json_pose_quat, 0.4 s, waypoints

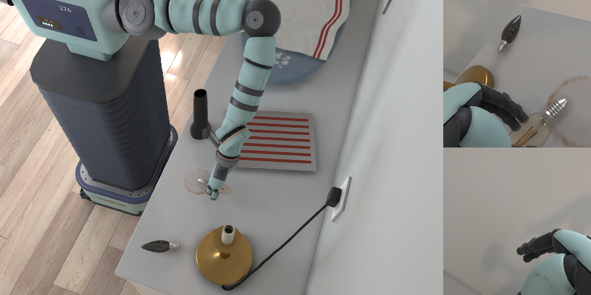R 370 -114 462, 29 96 -3, 94 -29 -19, 81, tips 13 -10 103, 18 89 104, 3 90 105. L 309 513 35, -12 1 -99, -99 5 12, 26, tips 13 -19 104, 20 -58 106, 6 -58 105. Camera 766 620 1145, -46 -10 -88, -29 96 4
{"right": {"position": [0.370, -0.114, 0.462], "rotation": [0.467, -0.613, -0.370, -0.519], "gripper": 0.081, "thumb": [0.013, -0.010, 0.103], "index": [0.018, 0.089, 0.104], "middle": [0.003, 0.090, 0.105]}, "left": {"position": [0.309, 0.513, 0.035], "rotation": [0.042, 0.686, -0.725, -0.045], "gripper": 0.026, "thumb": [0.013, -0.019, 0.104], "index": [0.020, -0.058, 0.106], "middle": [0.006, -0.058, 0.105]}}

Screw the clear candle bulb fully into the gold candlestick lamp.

{"right": {"position": [0.369, -0.115, 0.462]}, "left": {"position": [0.323, 0.517, 0.168], "rotation": [-0.066, 0.722, -0.646, -0.238], "gripper": 0.011, "thumb": [0.014, -0.034, 0.100], "index": [0.019, -0.049, 0.104], "middle": [0.005, -0.051, 0.103]}}
